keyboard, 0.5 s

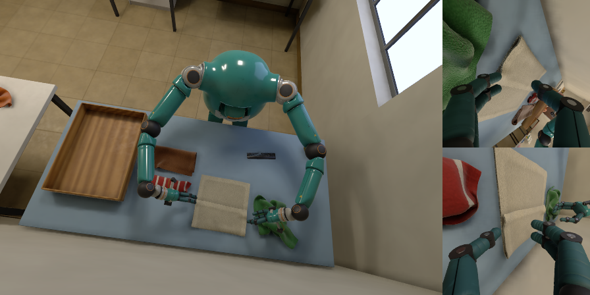R -52 1040 136, 76 64 -9, 63 -77 -7, 50, tips 0 -34 146, 12 33 147, -12 33 147. L 263 1036 49, -70 71 -8, -63 -66 -41, 50, tips 0 34 146, 12 -32 147, -12 -33 147. Base. Camera 1117, 9 92 38, 99 -10 0

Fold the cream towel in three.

R> a1 r6 w3 j1 z2 L> d3 r5 w3 k1 e1 l1 z2
